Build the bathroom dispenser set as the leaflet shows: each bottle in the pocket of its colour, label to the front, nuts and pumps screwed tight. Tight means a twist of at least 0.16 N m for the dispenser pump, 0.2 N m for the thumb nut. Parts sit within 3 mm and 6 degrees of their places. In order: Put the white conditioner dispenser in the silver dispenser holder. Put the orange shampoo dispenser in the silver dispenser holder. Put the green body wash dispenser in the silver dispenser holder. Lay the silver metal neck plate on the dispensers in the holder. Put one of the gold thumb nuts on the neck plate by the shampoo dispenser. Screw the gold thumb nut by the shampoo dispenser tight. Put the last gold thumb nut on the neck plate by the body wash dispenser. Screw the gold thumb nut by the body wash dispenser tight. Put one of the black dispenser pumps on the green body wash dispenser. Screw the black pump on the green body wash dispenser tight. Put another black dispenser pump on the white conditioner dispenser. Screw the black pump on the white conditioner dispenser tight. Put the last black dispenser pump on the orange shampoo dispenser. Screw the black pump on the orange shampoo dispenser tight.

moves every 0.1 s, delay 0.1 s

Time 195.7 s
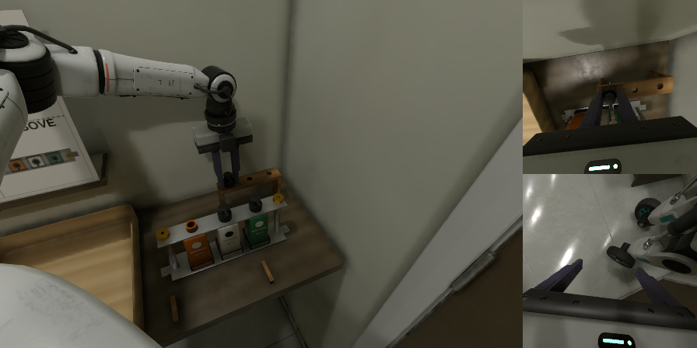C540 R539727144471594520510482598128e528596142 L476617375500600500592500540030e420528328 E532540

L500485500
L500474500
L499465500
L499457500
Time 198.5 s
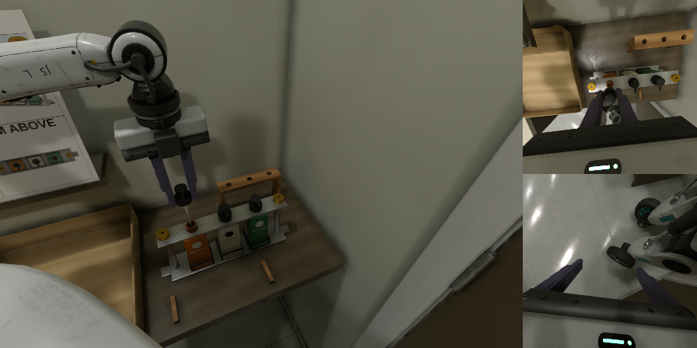C540 R539727144471594520510482598128e528596142 L460596335500600501590500544030e389532309 E532540

L500533500
L500526500
L500518500
L500509500
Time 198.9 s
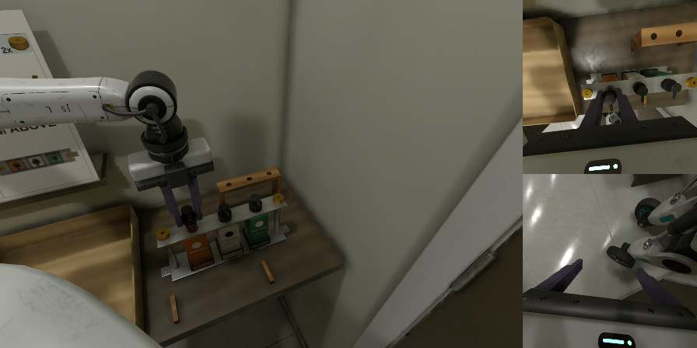C540 R539727144471594520510482598128e528596142 L460608335500600501590500543030e389534310 E532540

hold
hold
hold
hold
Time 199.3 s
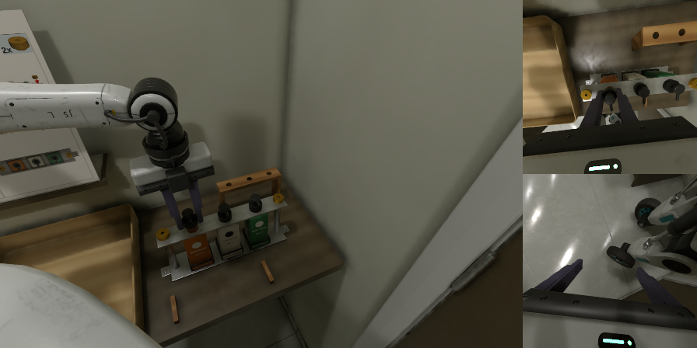C540 R539727144471594520510482598128e528596142 L460609335500600501590499543030e389535309 E532540

hold
hold
L500503500
L500505500
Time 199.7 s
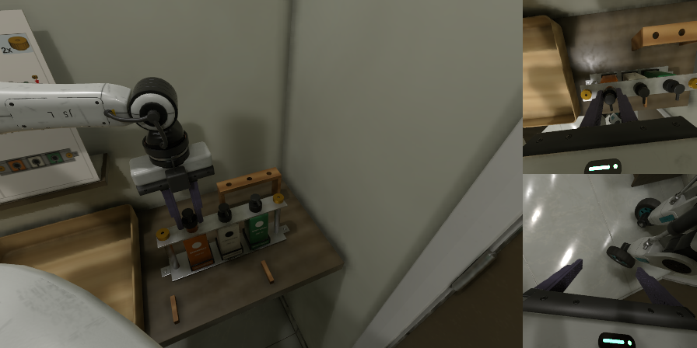C540 R539727144471594520510482598128e528596142 L460609335500600501590499543030e389535310 E532540

L500506500
L500506500
hold
hold
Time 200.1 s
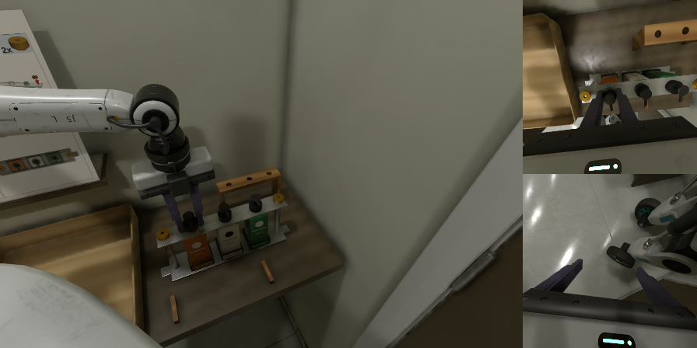C540 R539727144471594520510482598128e528596142 L460611335500600501590499544030e389535310 E532540

L500501500501500500500
hold
hold
hold
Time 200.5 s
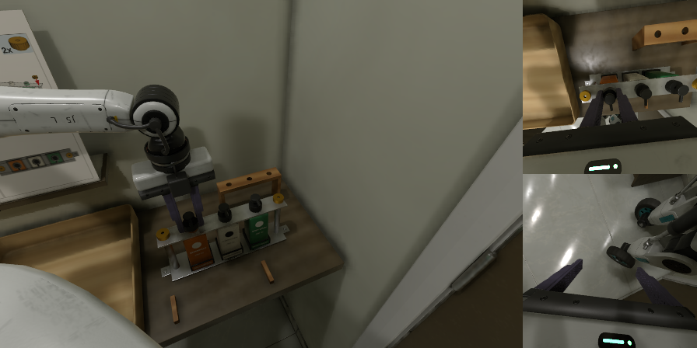C540 R539727144471594520510482598128e528596142 L460611335500600502590499544030e389535310 E532540

L500501500500523500500
L500502500500546500500
L500502500500554500500
L500502500500554500500
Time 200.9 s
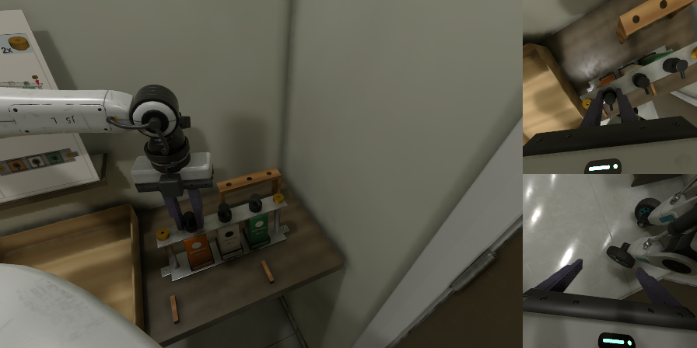C540 R539727144471594520510482598128e528596142 L460612335501600502599500490030e389536310 E532540

L500502500500554500500
L500502500500554500500
L499502500500554500500
L499502499500555500500
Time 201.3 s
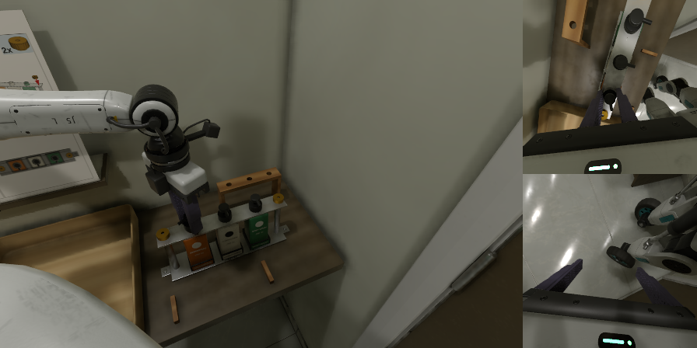C540 R539727144471594520510482598128e528596142 L460612335501600501560500420030e389537309 E532540

L500502499500555500500
L500502500500554500500e501497500
L500502500500554500500
L500502500500555500500
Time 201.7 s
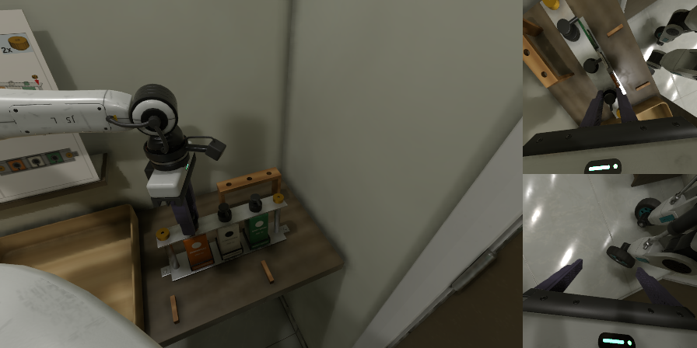C540 R539727144471594520510482598128e528596142 L460612335502600500482500402030e389536309 E532540

L499502500500555500500
L499502500500554500500
L499502500500554500500
L500502500500554500500e503496502
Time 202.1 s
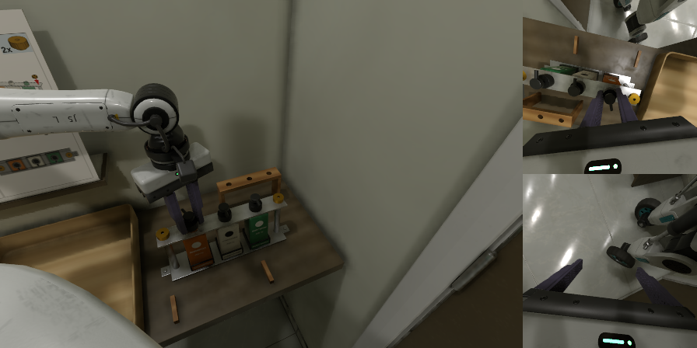C540 R539727144471594520510482598128e527596142 L460612335501600499415500447030e389537310 E532540

L500502500500554501500
L500502500500555500500
L499502500500555500500
L499502500500554500500
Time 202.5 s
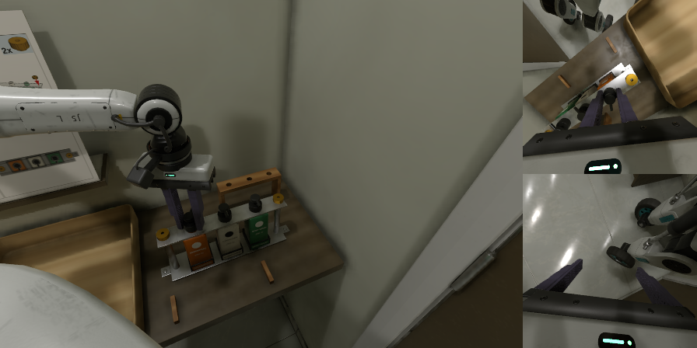C540 R539727144471594520510482598128e528596142 L460612335500600499404500527030e390536311 E532540

L500502500500554500500
L500502500500551501500e501496501
L500501500500532500500
L499501500500511500500
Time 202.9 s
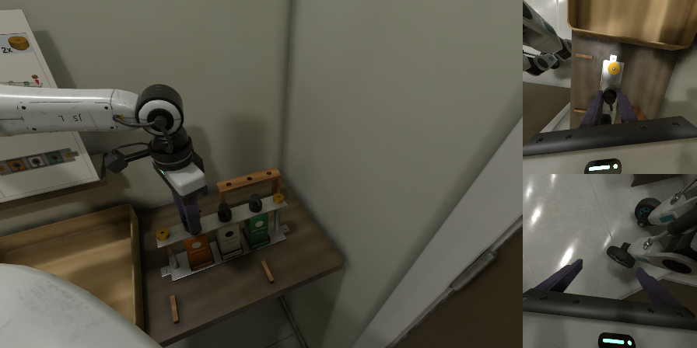C540 R539727144471594520510482598128e527596142 L460612335499600499442500581030e390535311 E532540

hold
hold
L500501500500500500531
hold
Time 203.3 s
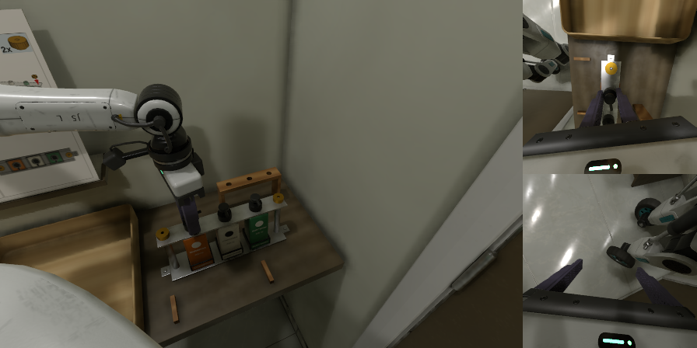C540 R539727144471594520510482598128e527596142 L460612335499600500443500582030e390535311 E532540

hold
L500501500
hold
hold
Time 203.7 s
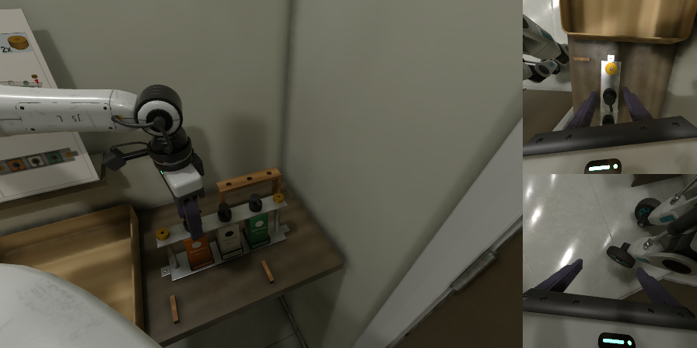C540 R539727144471594520510482598128e527596142 L460612335499600499443500582061e390535311 E532540

L500500500500496500500
L500500500500477500500
L500500500500457500500
L500500500500448500500
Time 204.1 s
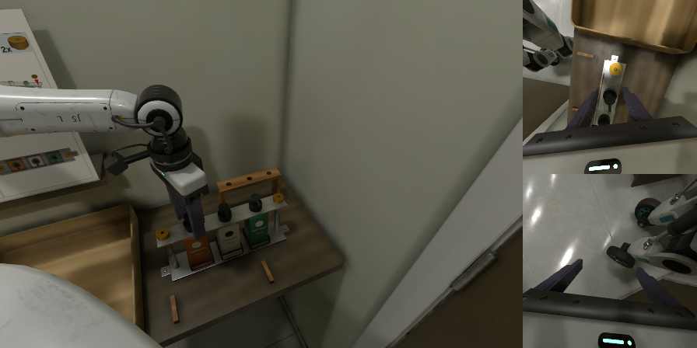C540 R539727144471594520510482598128e527596142 L460612335499600499419500558061e390536311 E532540

L501500500500446500500
L500500500500446500500
L500499500500447500500e500497499
L500500500500447500500
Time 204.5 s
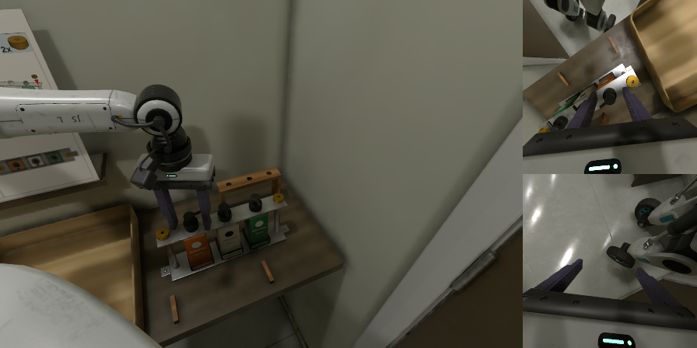C540 R539727144471594520510482598128e528596142 L460612335500600499402499480061e390536310 E532540

L501500500501447500500
L500500500500446500500
L500499500500446499500
L500500500500447500500
